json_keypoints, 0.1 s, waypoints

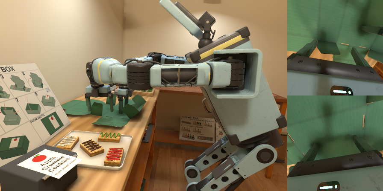R 539 -14 14, 0 0 -100, -1 -100 0, 109. L 627 118 41, -9 -10 -99, -100 3 8, 110. Base. Camera 287 994 326, 13 -97 -22, -99 -15 5
{"right": {"points": [538.8, -14.0, 133.8, 539.9, 50.6, 13.7, 538.4, -78.8, 13.8]}, "left": {"points": [637.1, 130.6, 160.4, 562.0, 119.8, 46.9, 691.5, 116.3, 36.0]}, "base": [0.0, 0.0, 0.000]}

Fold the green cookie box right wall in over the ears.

{"right": {"points": [538.7, -13.3, 124.9, 539.2, 50.3, 4.2, 537.6, -79.4, 5.5]}, "left": {"points": [628.4, 130.8, 180.0, 552.3, 118.8, 67.4, 681.7, 117.1, 55.2]}, "base": [0.0, -0.3, 0.000]}
